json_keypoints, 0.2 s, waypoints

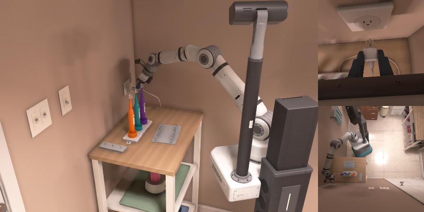R 657 503 172, 27 46 -85, 86 -50 0, 25. Base. Camera -1044 670 884, 89 -15 -44, -18 -98 -2
{"arm": {"points": [625.2, 447.3, 273.1, 637.9, 514.1, 171.7, 676.5, 491.6, 171.6]}, "base": [0.0, 0.0, 0.000]}

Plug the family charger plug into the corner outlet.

{"arm": {"points": [628.4, 452.2, 276.2, 651.3, 513.6, 175.1, 669.8, 502.8, 175.0]}}
